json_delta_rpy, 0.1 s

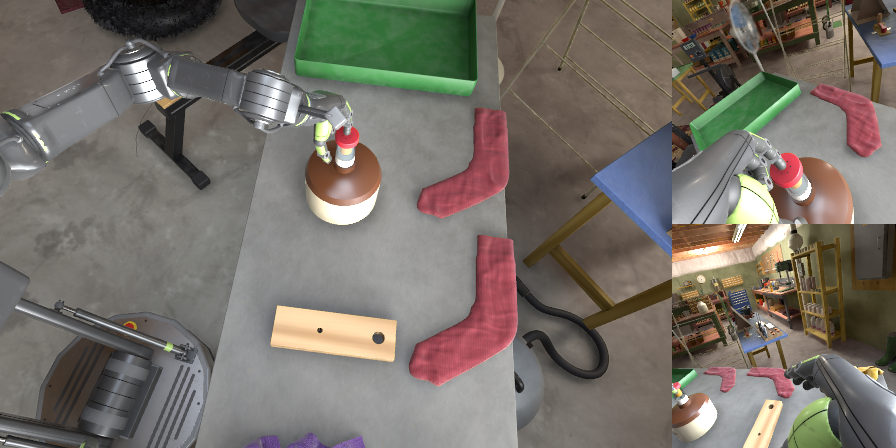R 421 -29 398, -2 79 -61, 98 12 13, 96, tips 15 -12 123, 21 106 124, 4 106 125, -13 107 122, -28 104 102. L 484 525 245, 26 -7 -96, -23 -97 1, 36, tips 15 -12 124, 16 -83 125, 7 -44 74, -10 -40 66, -21 -39 60. Base. Camera 591 38 935, -8 43 -90, 96 27 4

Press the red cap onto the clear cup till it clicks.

{"right": {"position": {"x": 0.6, "y": 0.3, "z": -0.2}}, "left": {"position": {"x": 0.4, "y": 0.7, "z": 3.9}, "grip": 0.36, "index": {"index_x": -1.1, "index_y": 1.3, "index_z": 0.4}}}
